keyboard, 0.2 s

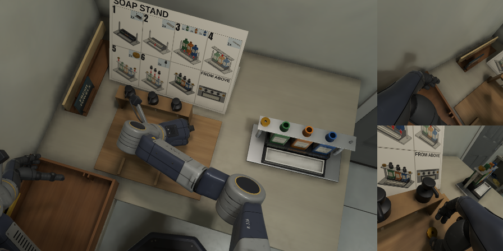R -53 1010 358, -6 98 20, 96 0 28, 35, tips 15 22 124, 23 72 126, 6 72 125, -10 40 66, -21 39 60. L -376 875 211, 60 75 30, 75 -39 -53, 96, tips 15 12 123, 21 -106 124, 4 -106 125, -13 -107 122, -28 -104 102. Base. Camera 1072, -1 94 35, 100 1 0

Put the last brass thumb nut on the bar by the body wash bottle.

R> f10 x1
